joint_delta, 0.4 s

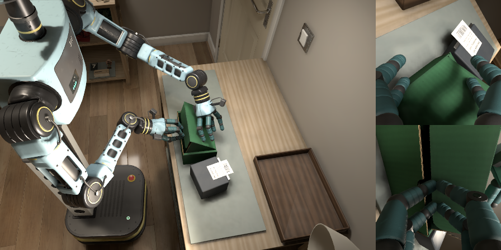R joints 14 20 -74 100 -44 -66 83, 437 4 116, 88 11 -46, 45 5 89, 0, tips 18 -9 131, 19 4 130, -19 4 129, -19 -9 131. L joints 36 16 -48 72 61 -51 93, 565 -13 131, 29 -63 -72, -49 -75 45, 88, tips 19 52 132, 19 -52 131, -19 -52 131, -19 52 131. Torso joints 838. Base. Camera 426 -649 1086, 4 58 -82, 100 -4 2

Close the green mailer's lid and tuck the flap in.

R509500527537614473415500t500503498i500498499m500499500r500505498 L449529482576397579518499t500500500i500500500m500501500r500500500 B500500500
